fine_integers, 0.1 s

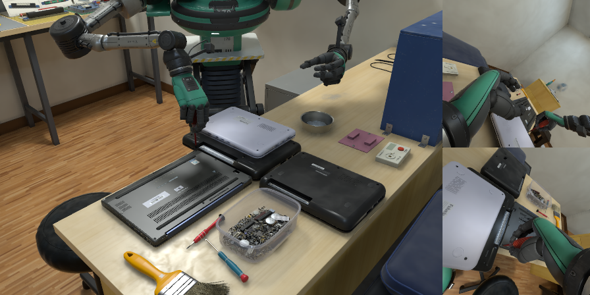R 435 -119 95, -11 -12 -99, 87 47 -15, 10, tips 15 33 124, 23 58 125, 6 57 125, -10 43 56, -22 42 51. L 363 211 207, 36 -93 -2, -93 -36 -3, 42, tips 15 -18 124, 23 -75 126, 6 -75 125, -10 -40 66, -21 -39 60. Base. Camera 1373 -137 584, -85 8 -51, 11 99 -2
43526,-11863,9543,-15750,-26670,2412,964,1522,3292,12395,2321,5847,12533,599,5666,12466,-984,4349,5584,-2158,4229,5053,36289,21089,20700,14869,-10500,14889,4179,1451,-1808,12449,2322,-7485,12555,588,-7489,12541,-1017,-4043,6609,-2140,-3876,5964,0,0,0

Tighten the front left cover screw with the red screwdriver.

43600,-11797,9607,-9235,-29918,2301,57,1614,4894,11895,2140,4894,12189,593,5189,12250,-994,4358,5571,-2118,4236,5049,36320,21126,20671,14873,-10494,14887,4202,1455,-1816,12451,2321,-7490,12553,586,-7495,12537,-1022,-4052,6563,-2108,-3878,5962,2,0,-1
